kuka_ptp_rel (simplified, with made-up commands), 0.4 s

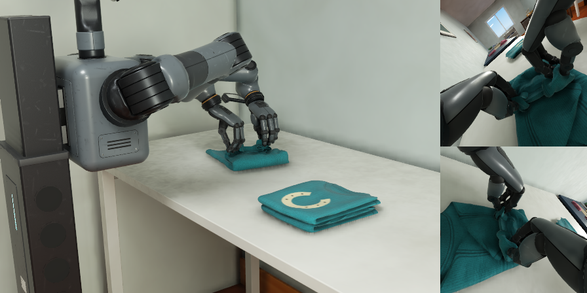R joints 106 8 -98 82 87 -91 145, 523 137 50, -5 6 -100, 62 -78 -8, 1, tips 19 43 121, 25 60 125, 6 60 125, -13 52 121. L joints 74 48 -70 62 136 -71 -79, 645 124 51, -2 -21 -98, 11 97 -21, 0, tips 16 -44 121, 25 -61 126, 6 -57 125, -13 -50 121. Torso joints 533. Base. Camera -431 -1353 507, 51 82 -25, 85 -53 -3

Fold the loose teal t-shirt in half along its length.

R: PTP_REL {A1 -0.28, A2 -0.35, A3 0.39, A4 -0.70, A5 0.21, A6 0.13, A7 -0.27}
R: GRIP(0.0)
R: SET_thumb({thumb_x -4.8, thumb_y -24.9, thumb_z 15.0})
R: SET_index({index_x 1.0, index_y 17.1, index_z 8.0})
R: SET_middle({middle_x 0.0, middle_y 8.5, middle_z 3.2})
R: SET_ring({ring_x 0.1, ring_y 5.1, ring_z 0.0})
L: PTP_REL {A1 0.42, A2 0.41, A3 -0.44, A4 0.50, A5 -1.04, A6 -0.08, A7 0.64}
L: SET_thumb({thumb_x -4.0, thumb_y 25.6, thumb_z 15.4})
L: SET_index({index_x 0.9, index_y -15.0, index_z 8.3})
L: SET_middle({middle_x 0.0, middle_y -9.7, middle_z 4.3})
L: SET_ring({ring_x 0.1, ring_y -5.1, ring_z 0.0})
